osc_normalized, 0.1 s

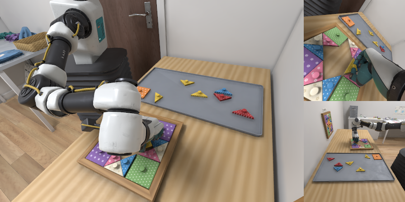R 413 -528 36, 0 0 -100, 18 98 0, 3, tips 18 33 106, 18 58 108, 7 44 70, -10 41 62, -22 39 56. Base. Camera 509 -783 440, -17 74 -65, 99 13 -11

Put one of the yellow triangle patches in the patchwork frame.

[-0.003, -0.001, -0.024, 0.000, 0.000, 0.000, 0.97, 0.000, 0.000, 0.000, 0.000, 0.000, 0.000, 0.000, 0.000, 0.000, 0.000, 0.000, 0.000, 0.000, 0.000, 0.000, 0.000, 0.000, 0.000]
